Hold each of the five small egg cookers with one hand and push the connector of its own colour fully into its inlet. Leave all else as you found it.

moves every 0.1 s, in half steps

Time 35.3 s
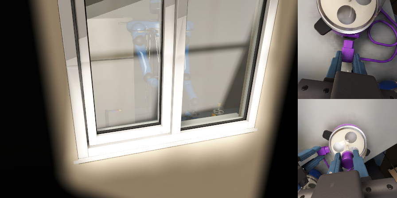C523 R550743749500600499402500520026e503681813 L577766749456589512518496598026e592683814

L502502494
hold
L499502494
R497534501 L492502497
L487502498502502501500
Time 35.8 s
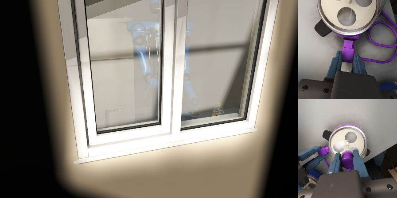C523 R550743749500600499402500520026e503681813 L576766749456589512519496598026e592683814

R499534502 L484504499
L482504497
R502534501502500497500 L481504499
R504534501502498494500 L478504500501500506500
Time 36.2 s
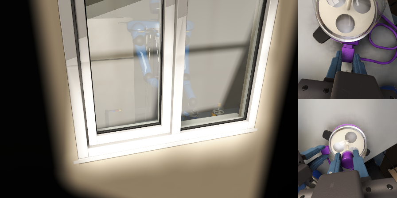C523 R550743749500600499402500520026e503681813 L573766750457589513519496598026e591684815

R506534502501498491500 L478504500
L476504500
R507534500 L476504500
L476504500
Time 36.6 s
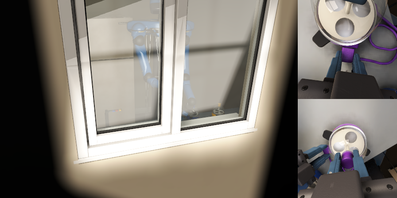C523 R550743749501600499402501519026e502681813 L572766750457589513519495598026e590684815

L478504500502498504500
L478502500501500503500
hold
hold
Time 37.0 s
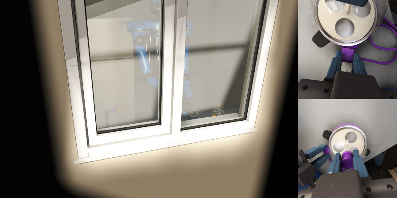C523 R550743749501600499402501519026e502681813 L572766750459590512519495598026e590684816

R504520501502500497500 L491502496501500503500
R500508500503500499500 L501504496500500500517
R500504500502500501500 L502504494
hold
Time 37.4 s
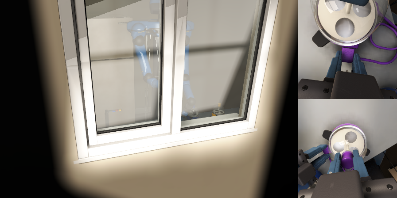C523 R550743749500600500402500520026e502681813 L572766749459590513520495598026e590684816

hold
hold
hold
L503496499500500500513
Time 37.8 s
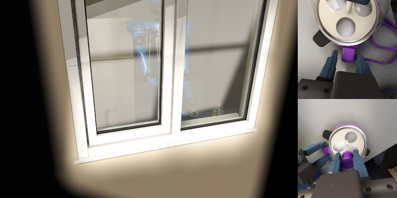C523 R550743749500600500402500520026e502681813 L572766749459590512519495598049e590684816

L512468494
R499502502 L522436486
R498494503 L524410487
R498486506500496500500 L517396493
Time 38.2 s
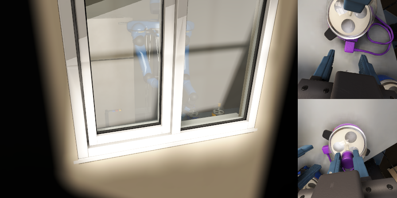C523 R550742749500600500402500519026e502681813 L576751746459591512519496598056e591685818

R499486504500486500500 L512402501500500500500
R499492504500472500500 L507420507
R500496510500456500500 L503454507
R501498516500444500500 L501486503
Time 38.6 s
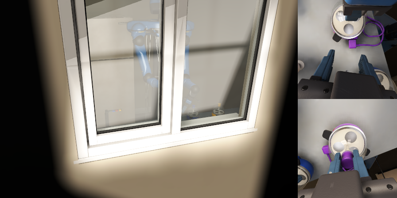C523 R550741751500600500400500493026e502682814 L578737747459591511519496598056e591685820

R502498518500438500500
R500498517500440500500
R501500513500452500500
R500504507500464500500
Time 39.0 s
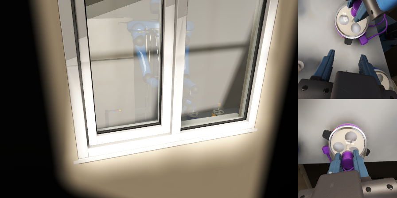C523 R550742754500600500411500454026e501683817 L578737747459590512519496598056e591685820

R499504502500480500500
R500504500
R500502500
hold
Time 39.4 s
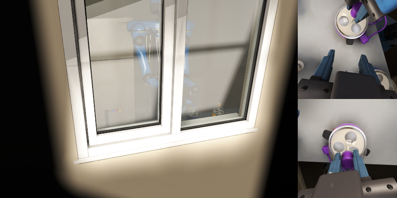C523 R550743754500600500414500449026e501683817 L578737747459590512519496598056e591685820

hold
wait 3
L498498503
L498496506
R499498502
